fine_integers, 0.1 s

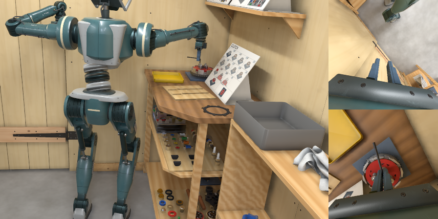R 502 -512 963, 1 0 -100, 99 -16 1, 4. L 300 360 1036, 0 0 -100, -82 58 0, 22. Base. Camera -1669 -475 1388, 93 7 -35, 10 -99 7
50156,-51187,96251,23874,20337,43,404,30009,35988,103560,14456,-27850,-56,2158,0,0,0

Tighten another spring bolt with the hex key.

50084,-51262,96857,23023,21271,-9,46,30005,35982,103568,14459,-27852,-56,2158,-3,-1,0
